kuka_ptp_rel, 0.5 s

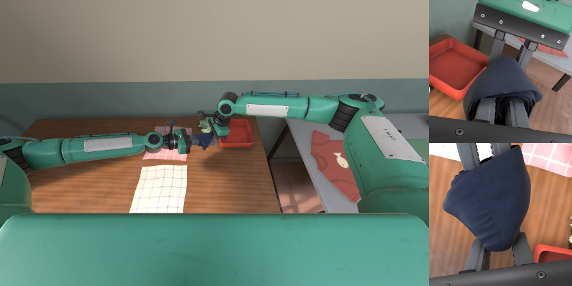R joints 80 25 -96 98 91 -66 -39, 532 15 990, -11 31 -94, 94 34 0, 24. L joints 65 52 -99 115 132 -2 118, 522 52 1014, 32 -89 -32, -92 -38 12, 12. Torso joints 758. Base. Head 0 54. Camera 129 1 1538, 58 0 -81, 0 -100 0

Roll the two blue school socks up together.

R: PTP_REL {A1 0.02, A2 0.01, A3 0.03, A4 -0.04, A5 0.10, A6 -0.10, A7 -0.05}
R: GRIP(15.7)
L: PTP_REL {A1 -0.47, A2 0.27, A3 0.56, A4 -0.04, A5 -0.06, A6 -0.41, A7 -0.16}
L: GRIP(12.0)
